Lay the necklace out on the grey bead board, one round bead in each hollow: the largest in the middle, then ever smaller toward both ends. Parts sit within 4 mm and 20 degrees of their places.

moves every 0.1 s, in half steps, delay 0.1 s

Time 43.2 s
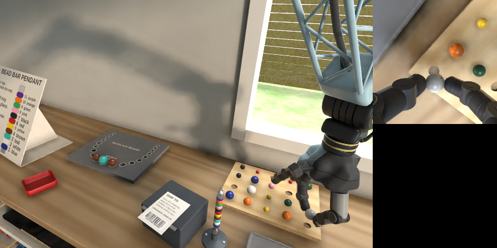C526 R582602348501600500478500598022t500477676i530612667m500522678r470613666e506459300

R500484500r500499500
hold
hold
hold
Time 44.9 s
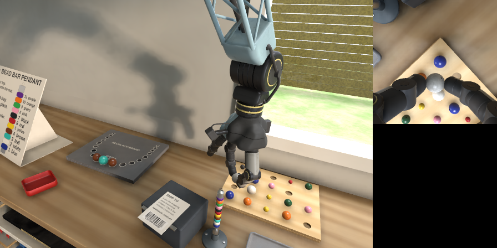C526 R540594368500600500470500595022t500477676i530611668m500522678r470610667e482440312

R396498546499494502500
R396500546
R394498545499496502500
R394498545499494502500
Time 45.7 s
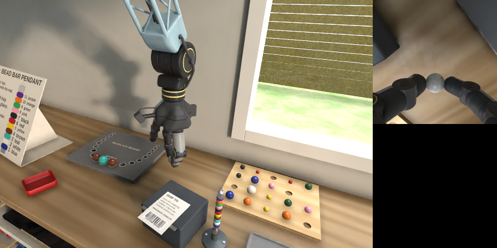C526 R494593389500600500463500593022t500477676i530611668m500522678r470610667e458435323

R396504539500496500500
R396504539499496502500
R400504537499496502500
R414502532502496501500
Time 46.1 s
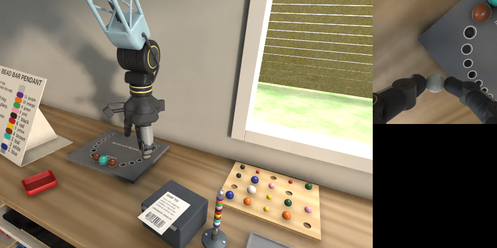C526 R472594397500600500460500592022t500477676i530611668m500522678r470610667e446435329

R430502525
R452502517500498500500
R469502512
R482500506
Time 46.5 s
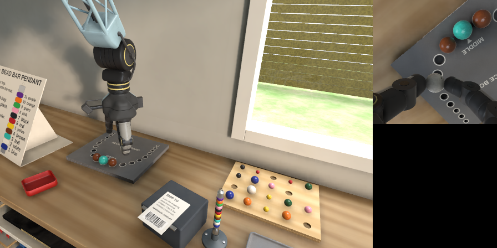C526 R457595403500600500459500591022t500477676i530611668m500522678r470610667e437435332

R494500501
hold
hold
R499512497
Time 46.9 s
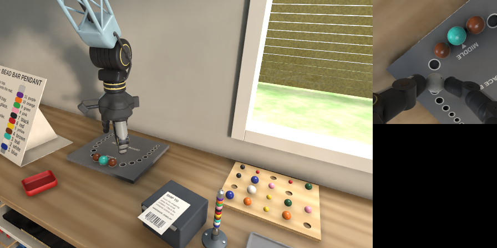C526 R455595404500600500458500591022t500477676i530611668m500522678r470610667e436436333

R499528497
R499540497
R500544500
R501542498
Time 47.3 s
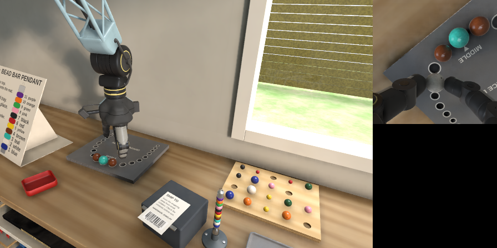C526 R455599404500600500458500591022t500477676i530611668m500522678r470610667e437439335

R500536500
R500526500
R500516500
hold
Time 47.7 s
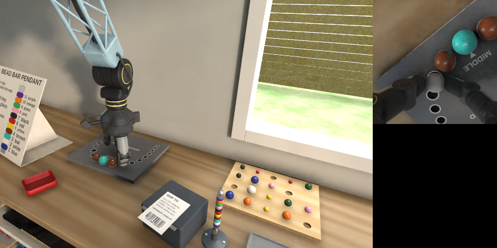C526 R455608403500600499458500591022t500477676i530611668m500522678r470610667e438444338

R501502498
hold
hold
R500500500t500502500m500496499
R500502500t500501500m500499500
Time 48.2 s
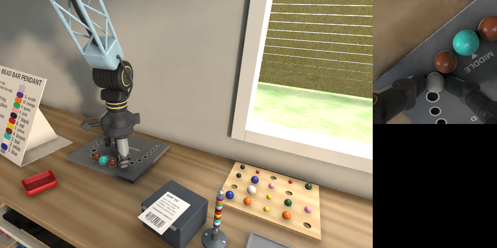C526 R455608403500600500458500591022t500477676i530611668m500522678r470610667e438444338

Rt500499500m500501500
hold
Rt500499500m500501500
R500498500t500499500m500501500
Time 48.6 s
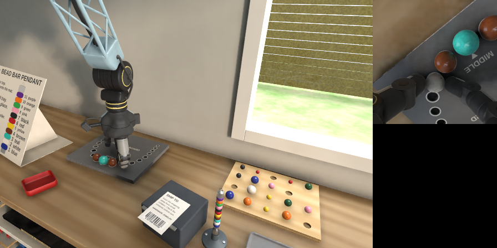C526 R455609403500600500458500591024t500476676i530611668m500523678r470610667e438444339

R500490500t500496500m500503500
R500478500t500492500i500504497m500507500r500505497
R504462498t500490500i500509493m500509500r500509494
R514452497t500489500i500511492m500510500r500510492
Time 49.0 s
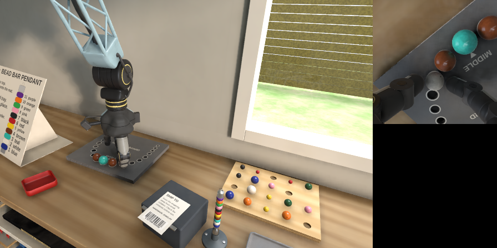C526 R455607403500600500458500591028t500474676i530611668m500525678r470611667e438443338

R542452489500498500500i500509493r500508493
R571460480i500506495r500506495e532476471
R596472475e547484473
R605482471500498500500e558492475
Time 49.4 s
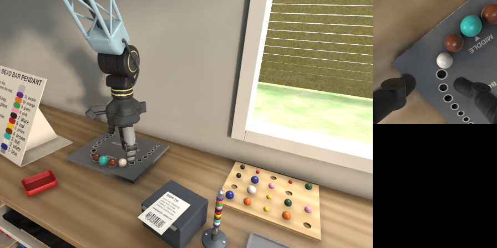C526 R463597401500600500457500590050t500463676i530623659m500535678r470622659e441437332

R609488471i500501499e564498476
R611492470500498500500e563504478
R611496470500498500500e563508478
R611498470500498500500r500501500e563512478
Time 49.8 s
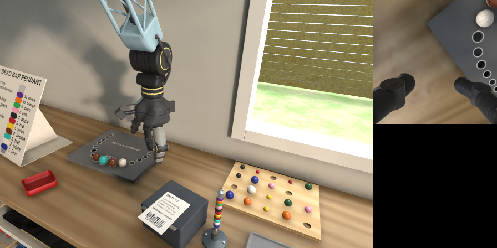C526 R485594395500600500456500590051t500462676i530624657m500536678r470624657e454436327

R612498471500498500500e560514479
R612498471e560516479
R609502471500498500500
R609504471
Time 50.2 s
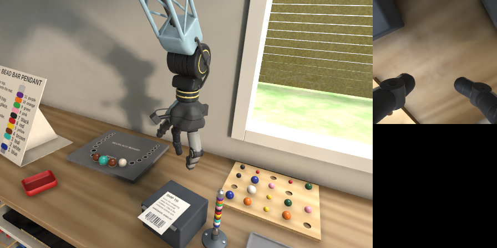C526 R508594389499600500455500589051t500462676i530624657m500536678r470624657e467439322

R609504471501498498500
R609506469501496498500
R608508470
R604508473
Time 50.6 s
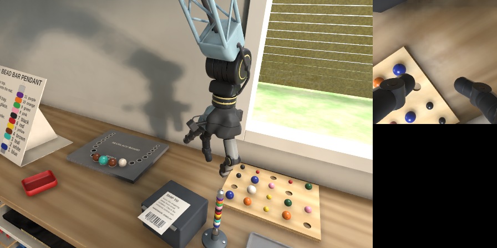C526 R531595382499600500453500588051t500462676i530624657m500536678r470624658e480444317

R589508475
R571508480501498498500
R549506486
R533504492
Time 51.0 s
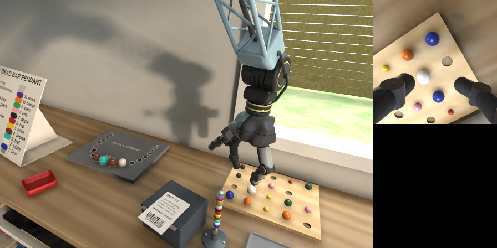C526 R550597377499600500452500588051t500462676i530624657m500536678r470624658e490451313

R515502495
hold
hold
hold
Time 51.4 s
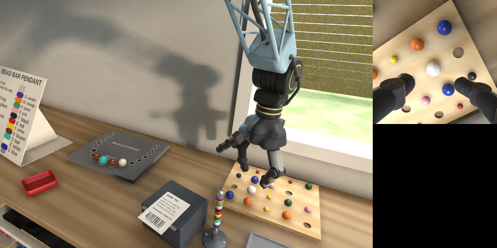C526 R554598376500600500452500588051t500462676i530624657m500536678r470624658e493453312

hold
R502512501t500504500m500496500
R502526501t500506500m500495500
R502538501m500495500
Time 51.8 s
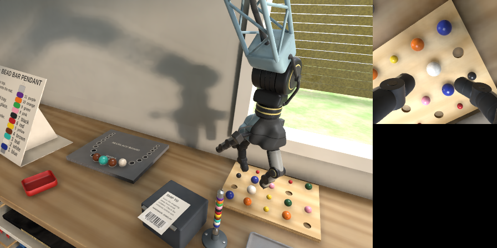C526 R554598376500600500452500588051t500462676i530624657m500536678r470624658e493453312

R500540500t500506500m500495500
R500538500t500506500m500495500
R500532500t500506500m500495500
R500522500t500506500m500495500
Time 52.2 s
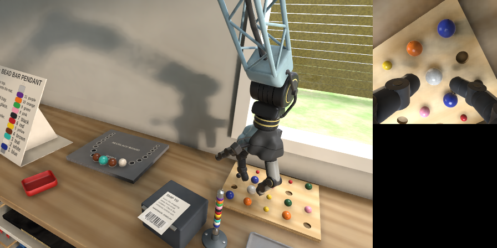C526 R554605376500600500452500588038t500468676i530624657m500530678r470624658e495458314

R500512500500500500500t500506500m500495500
R500504500t500505500m500495500
Rt500505500m500495500
Rt500500499m500495500
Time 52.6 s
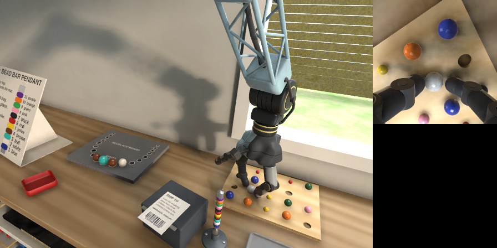C526 R554609376500600500452500588024t500476676i530624657m500523678r470624658e496460315

Rt500501500m500499500
Rt500504499i500497502m500495498r500499500
Rt500505499i500494505r500497503
R500494500i500493506r500496503
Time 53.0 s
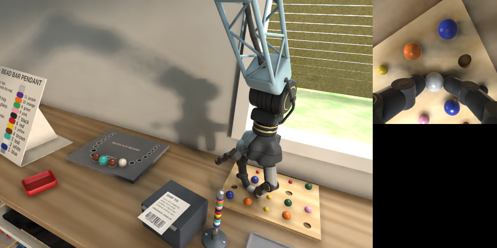C526 R554609376500600500452500588022t500476676i530624658m500521678r470623659e496460315

R500488500i500493505r500497502
R500480500i500492506
R500472500r500494504
R500466500i500496503r500493505
